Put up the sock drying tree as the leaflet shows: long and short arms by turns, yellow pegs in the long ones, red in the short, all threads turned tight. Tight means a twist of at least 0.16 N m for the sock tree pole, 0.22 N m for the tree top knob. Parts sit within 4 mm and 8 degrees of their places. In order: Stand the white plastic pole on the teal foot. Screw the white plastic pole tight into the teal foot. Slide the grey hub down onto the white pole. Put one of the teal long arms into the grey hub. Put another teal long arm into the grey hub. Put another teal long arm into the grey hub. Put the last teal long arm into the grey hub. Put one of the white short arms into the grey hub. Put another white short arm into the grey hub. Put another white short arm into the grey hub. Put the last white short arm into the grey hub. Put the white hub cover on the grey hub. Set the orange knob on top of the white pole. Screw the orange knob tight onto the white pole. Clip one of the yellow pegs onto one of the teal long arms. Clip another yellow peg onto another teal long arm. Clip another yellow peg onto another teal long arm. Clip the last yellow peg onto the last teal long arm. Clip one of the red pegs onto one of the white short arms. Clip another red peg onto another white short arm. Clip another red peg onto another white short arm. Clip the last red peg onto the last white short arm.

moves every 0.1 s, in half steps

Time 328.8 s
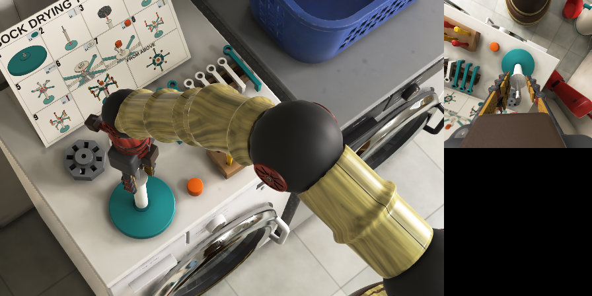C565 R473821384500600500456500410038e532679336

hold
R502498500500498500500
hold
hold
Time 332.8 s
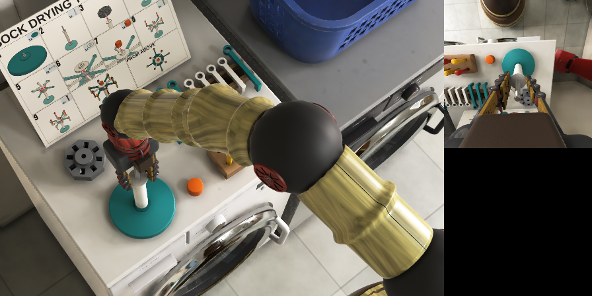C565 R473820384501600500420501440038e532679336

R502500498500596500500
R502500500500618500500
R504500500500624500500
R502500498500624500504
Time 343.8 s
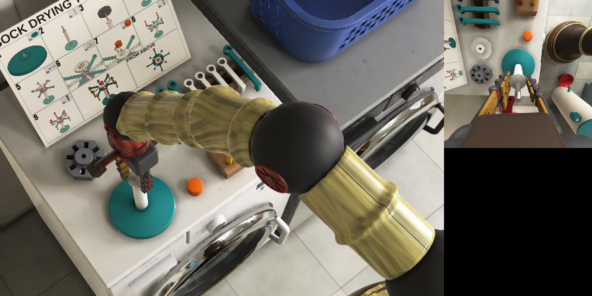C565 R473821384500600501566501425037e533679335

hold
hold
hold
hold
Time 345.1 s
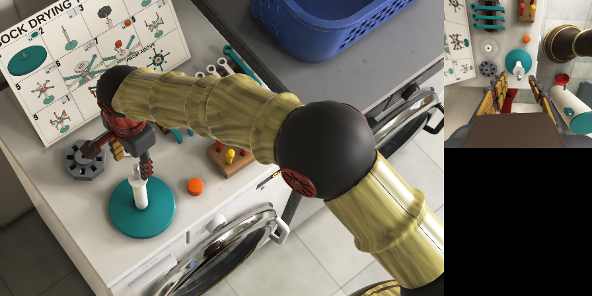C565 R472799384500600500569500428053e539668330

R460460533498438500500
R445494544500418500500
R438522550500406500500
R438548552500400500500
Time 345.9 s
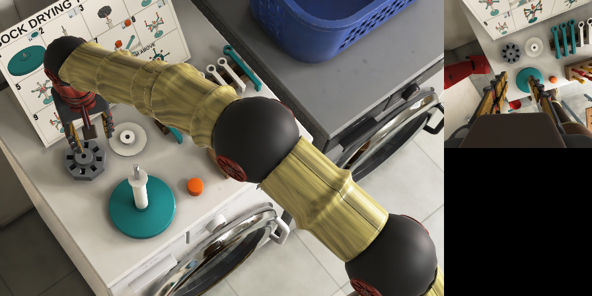C565 R449813403501600499591499542053e521695345

R457612535502430504500
R466616528502442504500
R476614522502454504500
R487596513502472502500
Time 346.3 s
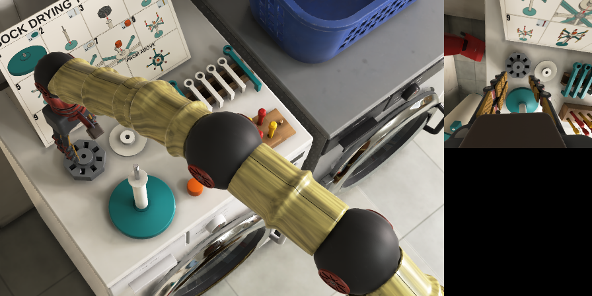C565 R440837409501600499565500576053e513719351

R495572508502486502500
R500544502
R504526498502498502500
R504508500
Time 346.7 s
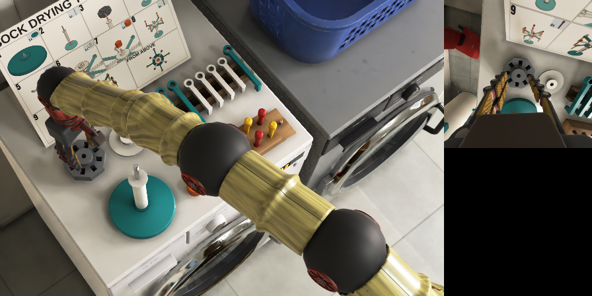C565 R439849410501600500560500580053e511728352

hold
hold
hold
R502514500500502502500
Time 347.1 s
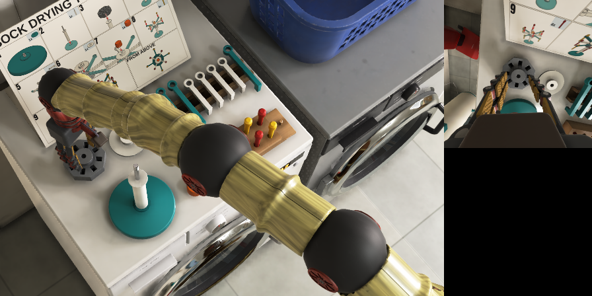C565 R439850410500600500560500580053e511729352

R500530502
R502534502
R502520502
R504506500
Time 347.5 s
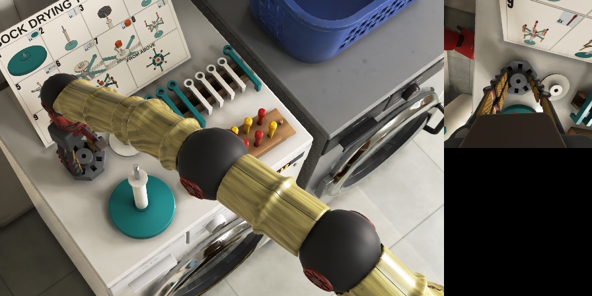C565 R439856411500600500560500580053e511734353

hold
hold
R504498498500500500477
hold
hold
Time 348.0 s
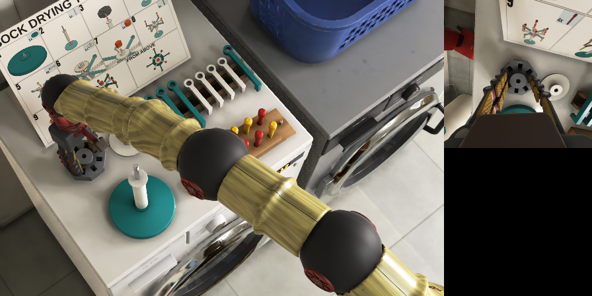C565 R439856411500600500560500580053e511734353

hold
hold
hold
hold
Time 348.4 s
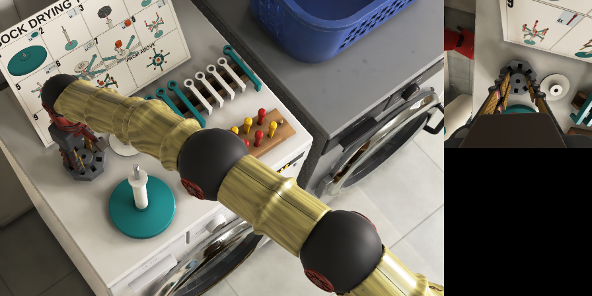C565 R439856411500600500560500580038e511735353

hold
hold
hold
R504498498500502500490
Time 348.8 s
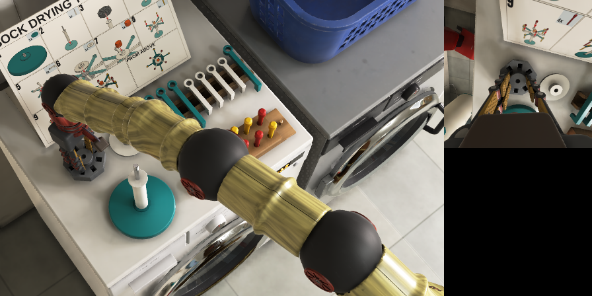C565 R439856411500600500560500580037e511734353

hold
R504498500500500500500
hold
hold
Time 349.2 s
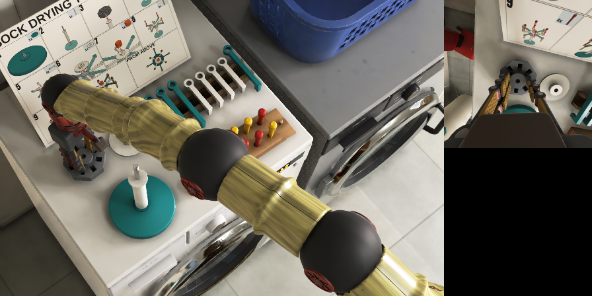C565 R439856411500600500560500580037e511735353

hold
hold
R502476496
R501452492
R496422478
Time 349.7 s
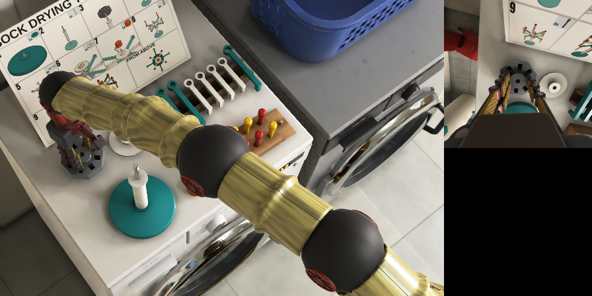C565 R438851410500600500560500580037e511731353

R493406457500502500500
R488396441500504500500
R487390433
R504390438498504498500
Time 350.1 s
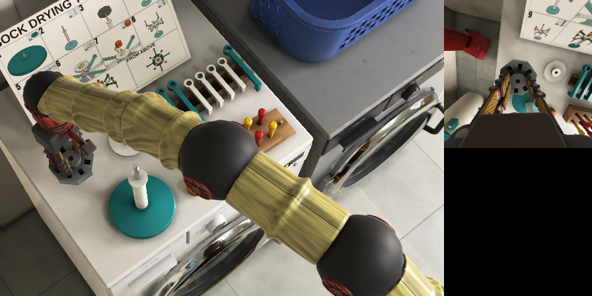C565 R436830398499600501562500579037e512711345

R526384452498506498500
R552384472498506500500
R571388487498506500500
R582394500
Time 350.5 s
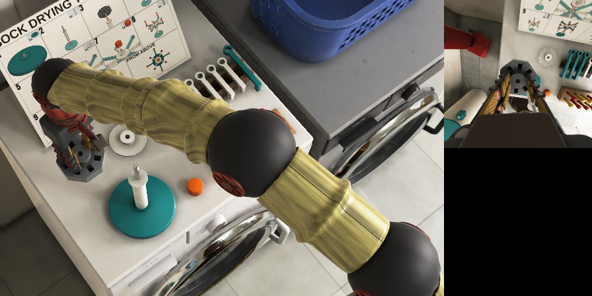C565 R447808392498600501565500576037e521689338

R582404506498504498500
R570422509
R556442508498502498500
R538464507498502498500
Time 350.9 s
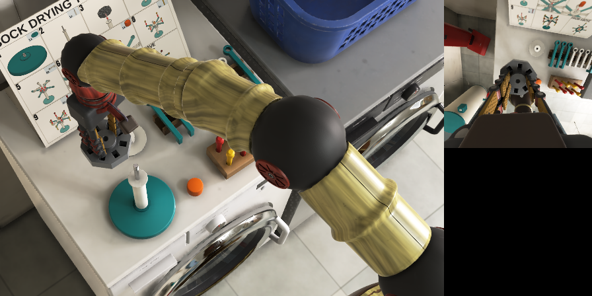C565 R460793394499600500566501575037e532675335

R524476506
R512488501
hold
hold
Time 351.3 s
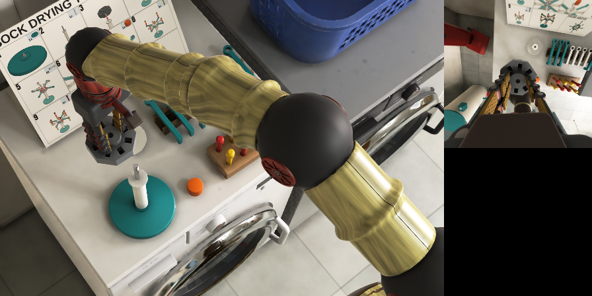C565 R461792394499600500567500574037e534673335

hold
R504496500
R508496499
R521496485
R538496469
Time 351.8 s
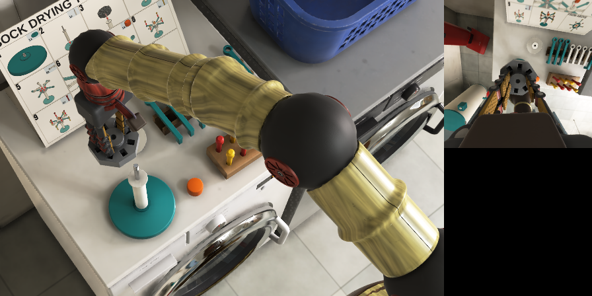C565 R464792392499600500567500574037e535672334

R553496456500498498500
R556496452
R543502465
R523508482
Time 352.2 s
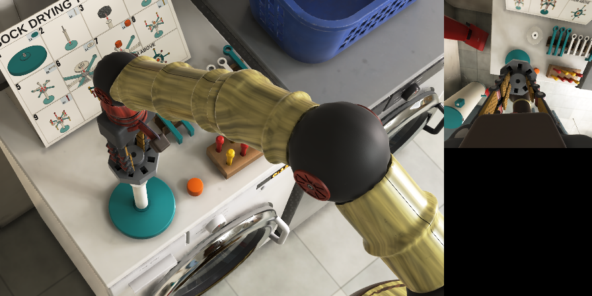C565 R473792384500600501566500575037e542665329

R508506495
R502502500
hold
R506494498
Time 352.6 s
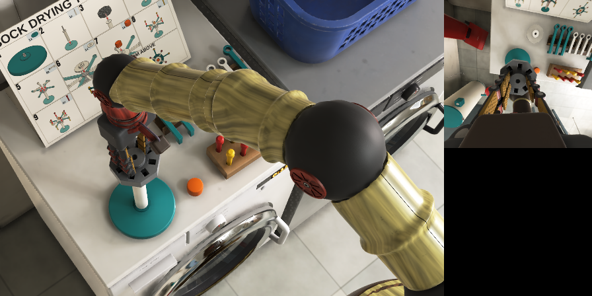C565 R473794384501600500566500575037e541666329

hold
hold
hold
R502496500
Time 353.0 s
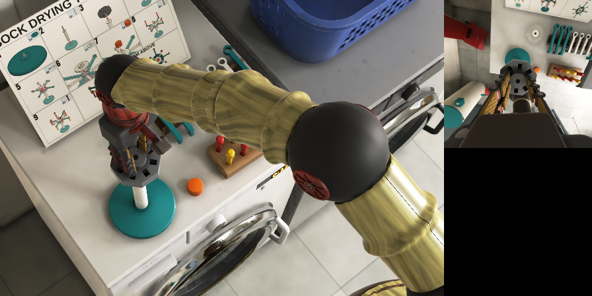C565 R473793384500600500566500575037e542665329

hold
R504494498
hold
hold
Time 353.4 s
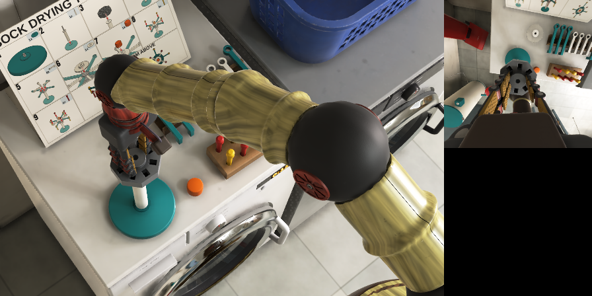C565 R473793383500600500566500575037e542665328

hold
R502498502
R502500502500500502500
R504504500
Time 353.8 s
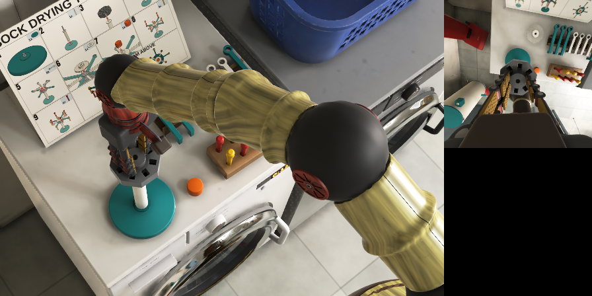C565 R473794384500600500566500575037e542665329

R504504498
R504504500
R502504500
R504506500
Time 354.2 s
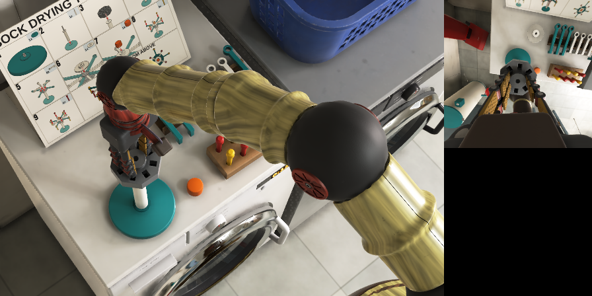C565 R473795383500600500566500575037e541666329

R504496500
hold
hold
hold
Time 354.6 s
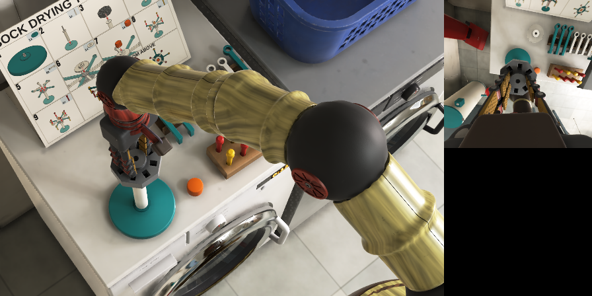C565 R473795384500600500566500575037e541666329

hold
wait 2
R502494498
R502492498
R504494500
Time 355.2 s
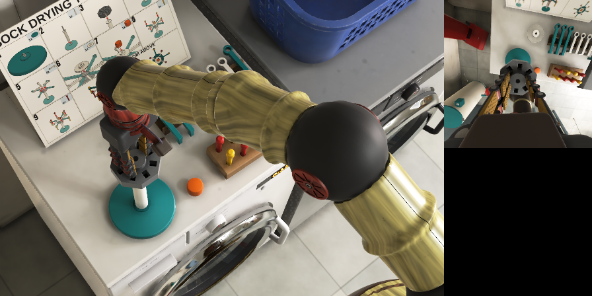C565 R473794383500600500566500575037e542666329

R504502500
R504508500
R502508500
R504496500
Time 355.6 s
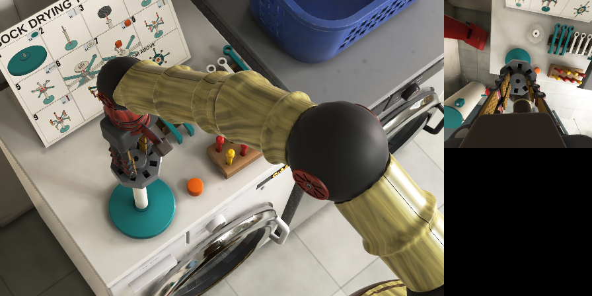C565 R474795383499600500566500575037e541666329

hold
hold
hold
hold
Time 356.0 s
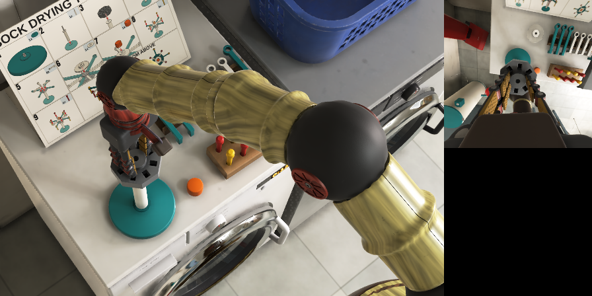C565 R474795384500600500566500575037e542666329

hold
R502494500
R500492502
hold
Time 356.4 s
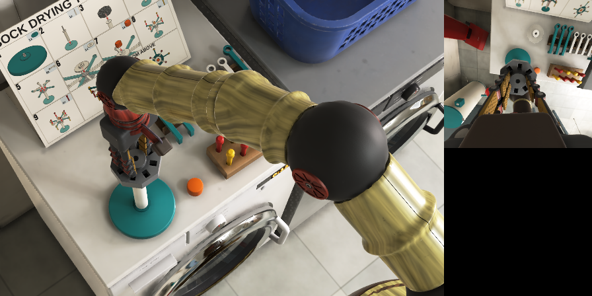C565 R473794384500600500566500575037e542666329

R502500502
R504506500
R504508500
R504506500
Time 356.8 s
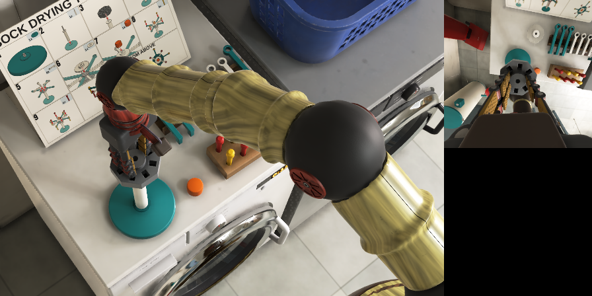C565 R473796384500600500566500575037e541666329

hold
hold
hold
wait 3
R502498500
